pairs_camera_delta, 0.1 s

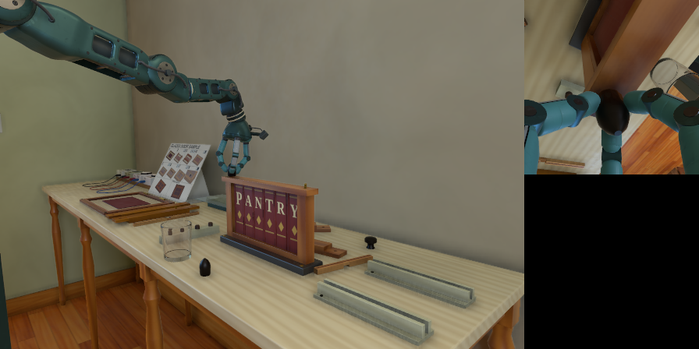R -97 -18 1145, -16 99 -2, -75 -13 -64, 23, tips 0 -20 152, 18 10 152, -16 9 151. Base. Camera 364, -2 -99 -13

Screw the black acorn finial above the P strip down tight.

position x=-1 y=-1 z=-1 rotation rx=+0.9 ry=+23.8 rz=+2.9 grip=-15 thumb thumb_x=+0 thumb_y=+9 thumb_z=-4 index index_x=-12 index_y=-7 index_z=-5 middle middle_x=+8 middle_y=-4 middle_z=-4 | base forward=+0 left=+0 turn_left=+0.0
